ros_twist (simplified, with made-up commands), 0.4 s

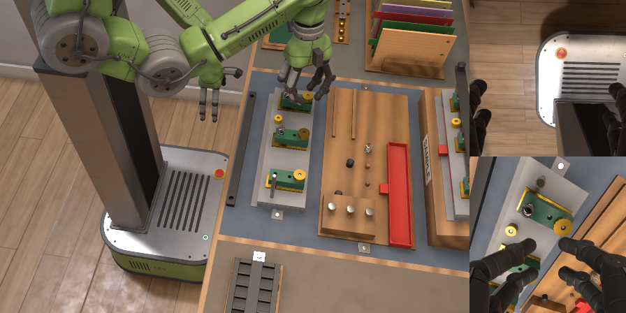R 392 -50 931, 9 -14 -99, 87 50 1, 23, tips 18 -19 146, 18 20 147, -18 20 146, -18 -19 147. L 127 179 602, 0 0 -100, 0 -100 0, 126, tips 18 74 147, 18 -74 147, -18 -74 147, -18 74 147. Base. Camera 357 -750 1692, -10 55 -83, 99 17 -1

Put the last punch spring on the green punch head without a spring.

right_twist: {linear: {x: 0.096, y: -0.024, z: -0.012}, angular: {x: 0.06, y: 0.09, z: 1.45}}
right_gripper: {position: 0.023}
right_thumb: {thumb_x: 0.000, thumb_y: 0.000, thumb_z: 0.000}
right_index: {index_x: 0.000, index_y: 0.000, index_z: 0.000}
right_middle: {middle_x: 0.000, middle_y: 0.000, middle_z: 0.000}
right_ring: {ring_x: 0.000, ring_y: 0.000, ring_z: 0.000}
left_twist: {linear: {x: 0.000, y: 0.000, z: 0.000}, angular: {x: 0.00, y: 0.00, z: 0.00}}
left_gripper: {position: 0.126}
left_thumb: {thumb_x: 0.000, thumb_y: 0.000, thumb_z: 0.000}
left_index: {index_x: 0.000, index_y: 0.000, index_z: 0.000}
left_middle: {middle_x: 0.000, middle_y: 0.000, middle_z: 0.000}
left_ring: {ring_x: 0.000, ring_y: 0.000, ring_z: 0.000}
cmd_vel: {linear: {x: 0.000, y: 0.000}, angular: {z: 0.000}}
